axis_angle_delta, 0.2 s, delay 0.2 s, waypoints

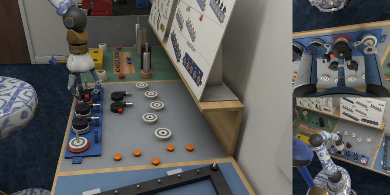R 379 97 51, 0 -1 -100, 60 80 -1, 40, tips 0 -28 146, 24 14 146, -25 15 146. Base. Camera 490 -719 479, 12 86 -49, 99 -13 1

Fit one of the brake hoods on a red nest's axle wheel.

position: 0.0 0.0 -1.4; rotation: 0.66 -0.75 0.11 0.2; gripper: 0.0; thumb: 0.0 1.6 -0.6; index: -2.0 -1.1 -0.9; middle: 1.8 -1.2 -0.8
base: 0.0 0.0 0.0
